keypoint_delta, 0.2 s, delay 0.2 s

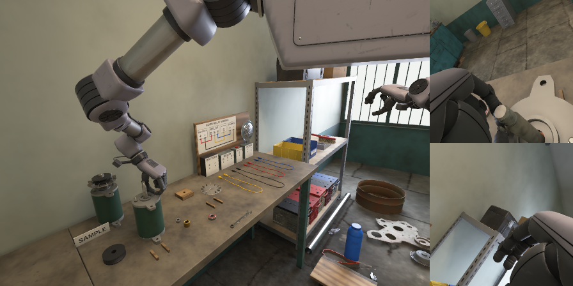R 592 128 792, -7 65 76, -6 -76 64, 36, tips 15 22 124, 23 73 126, 5 73 125, -11 40 66, -27 38 59. L -247 402 705, 0 100 0, -96 0 28, 0, tips 15 -36 108, 22 -55 109, 5 -43 71, -11 -41 64, -27 -38 58. Base. Camera 556, -2 29 96, 100 6 0

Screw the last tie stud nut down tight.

R500500500501503497500496503t500500500i500500500r500500499l500500500 L501501498504500507499499496t501492497i499508496m500500496r500500496l500500497 B500500500
